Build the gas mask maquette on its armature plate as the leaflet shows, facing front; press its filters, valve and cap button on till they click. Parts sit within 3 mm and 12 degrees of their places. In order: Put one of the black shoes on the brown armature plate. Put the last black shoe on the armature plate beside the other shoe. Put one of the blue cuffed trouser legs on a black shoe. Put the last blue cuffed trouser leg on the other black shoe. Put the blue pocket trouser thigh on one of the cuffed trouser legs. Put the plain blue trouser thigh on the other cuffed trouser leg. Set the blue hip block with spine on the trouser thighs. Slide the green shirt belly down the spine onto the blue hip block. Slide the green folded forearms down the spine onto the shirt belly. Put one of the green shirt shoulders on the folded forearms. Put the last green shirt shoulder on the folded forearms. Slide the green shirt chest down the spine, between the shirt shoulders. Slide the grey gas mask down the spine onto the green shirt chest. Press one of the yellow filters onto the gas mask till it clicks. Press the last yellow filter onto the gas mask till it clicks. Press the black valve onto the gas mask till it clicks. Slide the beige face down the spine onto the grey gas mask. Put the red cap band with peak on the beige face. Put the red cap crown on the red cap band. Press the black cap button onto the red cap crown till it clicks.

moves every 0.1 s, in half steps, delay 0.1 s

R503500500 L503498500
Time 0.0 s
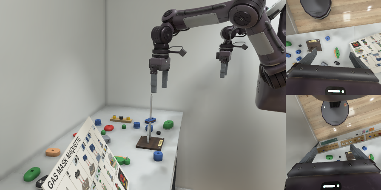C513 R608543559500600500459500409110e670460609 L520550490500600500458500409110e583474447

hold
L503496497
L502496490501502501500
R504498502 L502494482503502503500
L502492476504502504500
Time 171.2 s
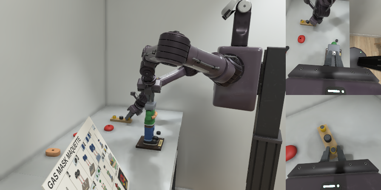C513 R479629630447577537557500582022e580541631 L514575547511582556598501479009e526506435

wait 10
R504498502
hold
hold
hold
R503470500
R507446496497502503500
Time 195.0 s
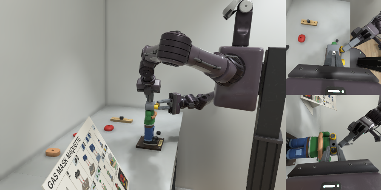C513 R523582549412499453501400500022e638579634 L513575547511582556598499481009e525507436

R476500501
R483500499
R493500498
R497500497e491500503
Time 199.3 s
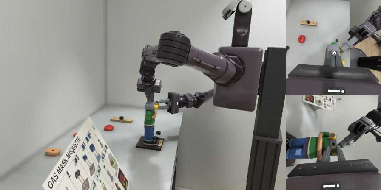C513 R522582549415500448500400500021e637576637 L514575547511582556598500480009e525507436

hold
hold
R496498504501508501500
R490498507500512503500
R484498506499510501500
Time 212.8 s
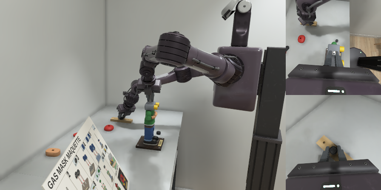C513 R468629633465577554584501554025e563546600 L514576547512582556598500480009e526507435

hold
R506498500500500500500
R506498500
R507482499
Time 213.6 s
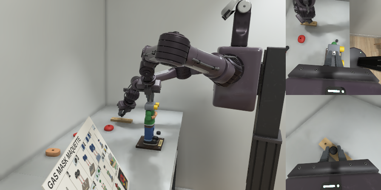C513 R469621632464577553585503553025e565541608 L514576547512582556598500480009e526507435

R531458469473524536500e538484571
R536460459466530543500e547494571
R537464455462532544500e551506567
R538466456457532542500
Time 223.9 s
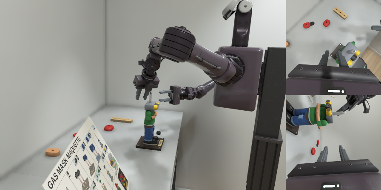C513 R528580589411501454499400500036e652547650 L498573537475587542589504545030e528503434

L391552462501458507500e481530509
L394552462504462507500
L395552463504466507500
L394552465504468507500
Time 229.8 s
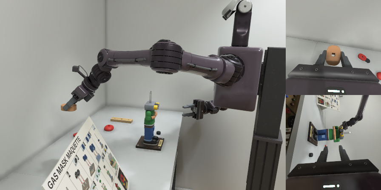C513 R562597572411501454499400500036e662546647 L423571499431571509513500599045e522512438

R506502497 L542414486500502500500
L536428489
L529442490
L522454491
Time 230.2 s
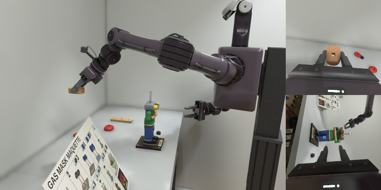C513 R564598571411501454499400500036e663547647 L432553496430571510514500599045e527510432

L517464495
L511480498
hold
hold
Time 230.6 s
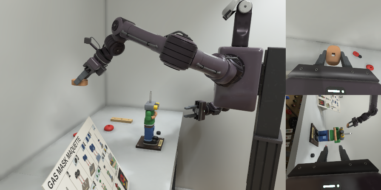C513 R564598571411501454499400500036e663547647 L436545495431572510514500599045e529508431

hold
hold
hold
L501498501
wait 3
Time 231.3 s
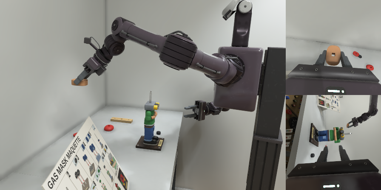C513 R563598571411501454499400500036e663547647 L435545495431572510514500599045e528508431

B500500503
B501500510
B501500522
L501500499 B502500534
B503500544
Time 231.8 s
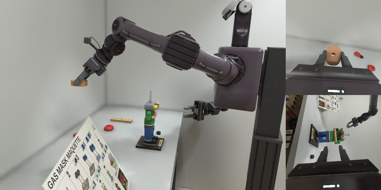C513 R562598569413501451499400500036e658547648 L436545489431572507511500599045e531508428

B504500553
B504500561
B504499568
B505499573
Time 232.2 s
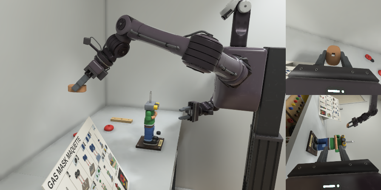C513 R554598560422501438499400500036e637547653 L442546461430572496495500600045e546508416

B505500576
B505500577
B505500576
B505500574
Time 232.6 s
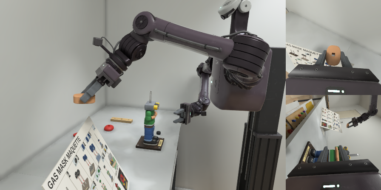C513 R545598544438501422499400500036e605547653 L459546422433572481472500596045e570508402

B504500570
B504500564
B504500557
B503500549
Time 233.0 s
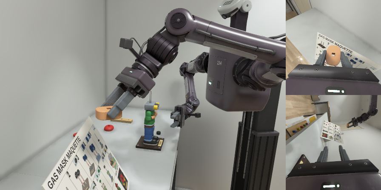C513 R541598527456501410500400500036e575547647 L483546390439572467452500588045e596508394

B502500539
B502500528
B501499516
hold
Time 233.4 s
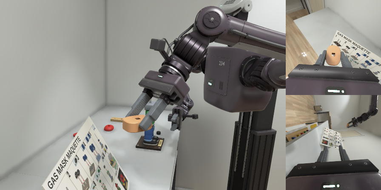C513 R540598517468501405500400499036e559547641 L500546374443572459442500581045e611508392

hold
hold
hold
hold
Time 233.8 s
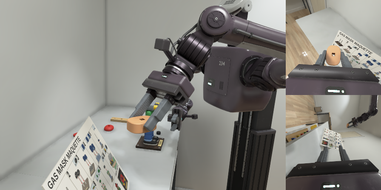C513 R540598517469501405500400500036e558547640 L501545373444572459441500581045e612508392

L503500530500510492500
L505502564498524483500
L505504594498534477500
L507506613500544470500e470464514
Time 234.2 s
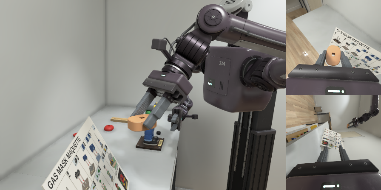C513 R540598517469501405500400499036e558547640 L501546379445575463448504585045e610507393

L508506626501552469500e468450521
L508506635503556470500e471436530
L509508636502558473500e468440533
L510506638504560475500e462456530
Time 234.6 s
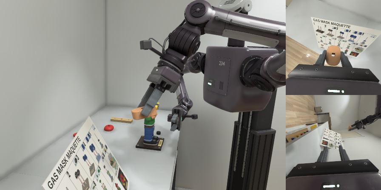C513 R540598517469501405500400500036e558547640 L502548406453586483485512598045e605497397

L510506638507562478500e457472527
L509506636509562481500e455478525
L510506638510562485500e454484527
L509504639513564488500e451488526
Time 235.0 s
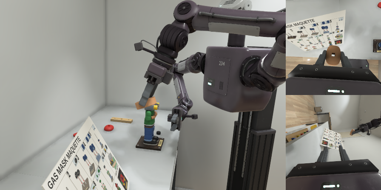C513 R540598517469501405500400500036e558547640 L504550436465594505532507595045e596490403

L510504638514564492500e451492526
L510502638517564495500e448500526
L510502638520562498500e442512526
L509502636523562501500e441514527
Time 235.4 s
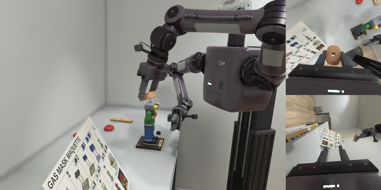C513 R540598517469500405500400500036e558547640 L506551466480594527572495569045e586488409

L510502635524562502500
L510500635525560507500
L511498632528556510500
L509498625529552511500
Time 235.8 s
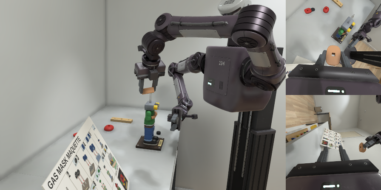C513 R539598517469500405499400500036e558547640 L508552496496588548595489528045e573490416

L510498611526546511500
L508498597525540512500
L507502581522532509500
L506504565518524508500
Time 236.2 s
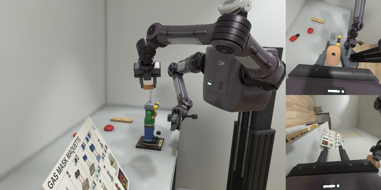C513 R539598517469500405499400500036e558547640 L509552520510577562599494491045e562495424

L505508547511514506500
L506514530
L507510513
L506502503501500501500
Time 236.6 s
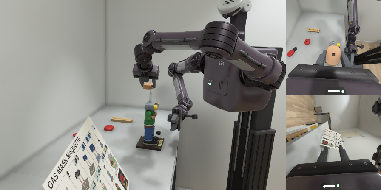C513 R539598517469500405499400500036e558547640 L510554532515572567598499479045e557499429

hold
hold
L501498499
L503498503
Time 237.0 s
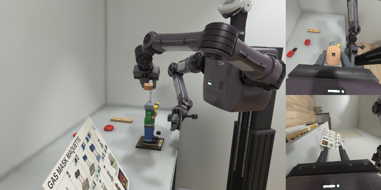C513 R540598517469500405499400500036e558547640 L510555532515572568598500479045e557500429

L508500523
L514504544
L516506559
L516508561501498501500
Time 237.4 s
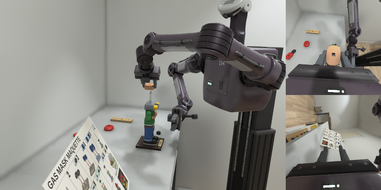C513 R539598517469500405500400500036e558547640 L512556539515572567598500478045e555500432

L511518544
L509530522
L505530506
L504524499
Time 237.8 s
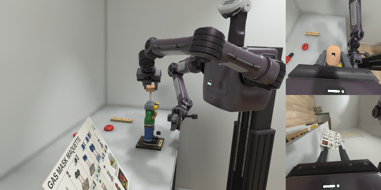C513 R540598517469500405499400500036e558547640 L514561548514572568598500479045e551503437

hold
L503502500
hold
hold
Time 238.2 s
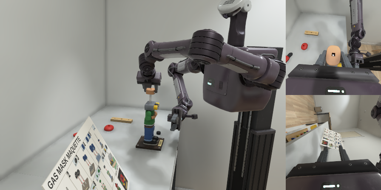C513 R539598517469500405500400500036e558547640 L514563548514572568598500479045e551504437

hold
hold
L503498497
L503498494
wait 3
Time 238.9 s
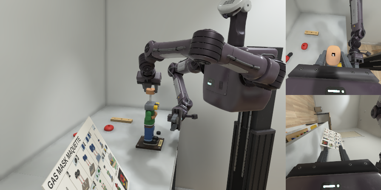C513 R540598517469500405499400500036e558547640 L514563547514572568598501479045e551504437

L504520499
L504542499
L503548497
L501540499
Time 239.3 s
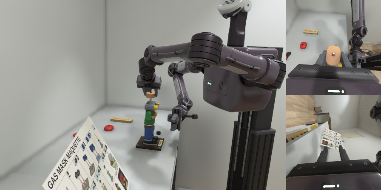C513 R540598517469500405499400500036e558547640 L514569547514572568598500479045e550506437

L503530497
L503522497
L503510497
hold
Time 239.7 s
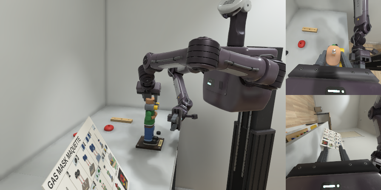C513 R539598517469500405500400500036e558547640 L514576547514572568598500479045e549510437

hold
L503498497500500500510
hold
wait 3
L503498500
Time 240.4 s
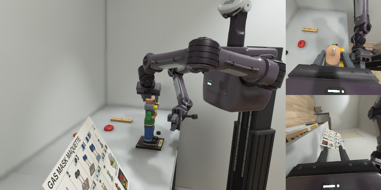C513 R539598517469500405499400500036e558547640 L514576547514572568598500479055e549510437

hold
hold
hold
L501482480
